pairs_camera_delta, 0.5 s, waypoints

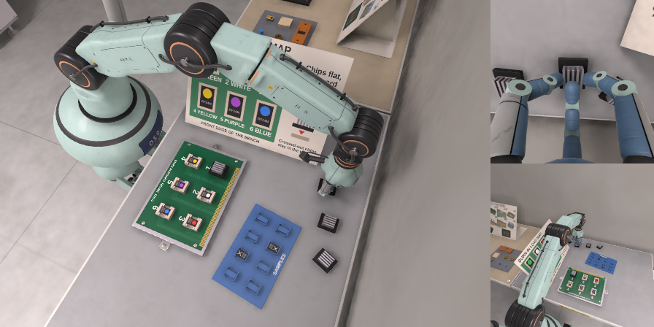R 231 57 822, 4 46 89, 72 -63 29, 19, tips 0 -21 147, 19 12 147, 8 -4 131. Camera 790, -4 -47 -88

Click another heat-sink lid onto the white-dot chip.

position x=-102 y=-6 z=-31 rotation rx=+0.0 ry=+1.2 rz=+1.6 grip=-15 thumb thumb_x=+0 thumb_y=+3 thumb_z=-2 index index_x=-3 index_y=-7 index_z=-2 middle middle_x=+0 middle_y=+0 middle_z=+0
